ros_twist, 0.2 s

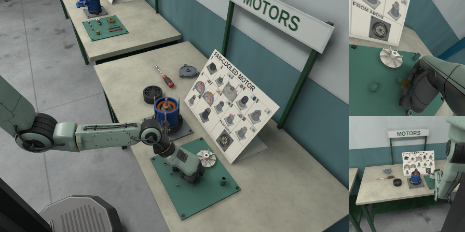R 601 -231 -2, 1 -1 -100, 68 -74 2, 11, tips 22 35 129, 24 77 131, 8 53 89, -13 48 79. Base. Camera 343 -642 835, 31 62 -72, 89 -45 0

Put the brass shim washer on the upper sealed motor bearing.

twist: {linear: {x: 0.001, y: -0.001, z: 0.030}, angular: {x: 0.00, y: 0.00, z: 0.00}}
gripper: {position: 0.010}
thumb: {thumb_x: 0.000, thumb_y: -0.011, thumb_z: -0.004}
index: {index_x: -0.002, index_y: 0.008, index_z: -0.005}
middle: {middle_x: 0.000, middle_y: 0.000, middle_z: 0.000}
ring: {ring_x: 0.000, ring_y: 0.000, ring_z: 0.000}
cmd_vel: {linear: {x: 0.000, y: 0.000}, angular: {z: 0.00}}
